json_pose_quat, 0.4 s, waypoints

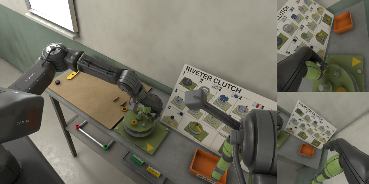R 358 -339 382, 0 0 -100, 100 0 0, 96, tips 15 -12 123, 21 106 124, 4 106 125, -13 107 122, -28 104 102. L 508 -48 98, 0 -1 -100, -70 72 -1, 0, tips 24 -51 118, 16 -54 124, 6 -45 63, -10 -43 56, -22 -41 51. Base. Camera 79 -306 736, 56 44 -70, 67 -74 7
{"right": {"position": [0.358, -0.339, 0.382], "rotation": [0.002, -0.707, -0.707, 0.000], "gripper": 0.096, "thumb": [0.015, -0.012, 0.123], "index": [0.021, 0.106, 0.124], "middle": [0.004, 0.106, 0.125], "ring": [-0.013, 0.107, 0.122], "little": [-0.028, 0.104, 0.102]}, "left": {"position": [0.508, -0.048, 0.098], "rotation": [0.001, 0.377, -0.926, 0.005], "gripper": 0.000, "thumb": [0.024, -0.051, 0.118], "index": [0.016, -0.054, 0.124], "middle": [0.006, -0.045, 0.063], "ring": [-0.010, -0.043, 0.056], "little": [-0.022, -0.041, 0.051]}, "base": [0.000, 0.000, 0.000]}

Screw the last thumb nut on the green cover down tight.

{"right": {"position": [0.358, -0.340, 0.382]}, "left": {"position": [0.507, -0.048, 0.097], "rotation": [0.000, 0.381, -0.925, 0.001], "thumb": [0.019, -0.065, 0.110], "index": [0.023, -0.027, 0.109], "little": [-0.021, -0.041, 0.051]}}
